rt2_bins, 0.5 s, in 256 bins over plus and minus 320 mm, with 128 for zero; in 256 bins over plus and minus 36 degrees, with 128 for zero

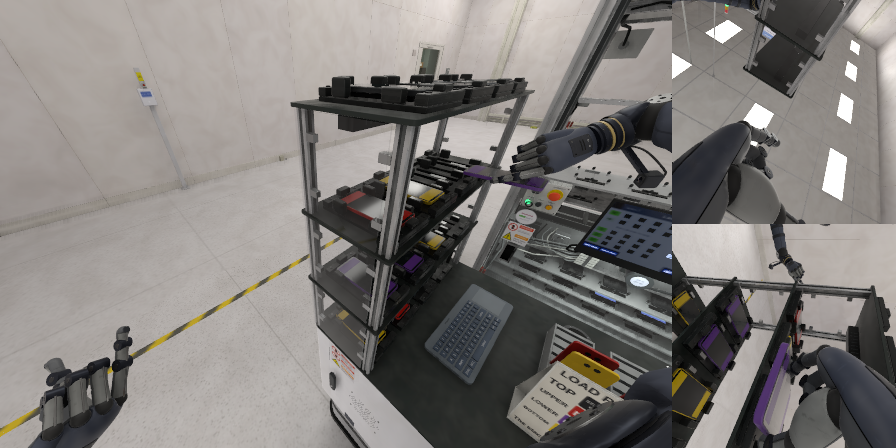R 451 -561 483, 76 21 -61, -25 97 2, 46, tips 15 7 125, 16 92 125, 6 45 63, -10 43 56, -22 42 51. L 404 244 351, 83 11 55, 14 91 -39, 72, tips 15 12 123, 15 -106 123, 6 -44 74, -10 -41 66, -22 -39 59. Base. Head -20 34. Camera 132 -31 680, 77 -28 -57, -34 -94 0

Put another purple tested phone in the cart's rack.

0 164 144 126 125 125 132 173 129 128 128 128 128 128 128 128 128 128 128 128 128 128 128 128 128 128 128 128 128 65 128 128 128 128 128 128 128 128 128 128 128 128 128 128 128 128 128 128 128 128
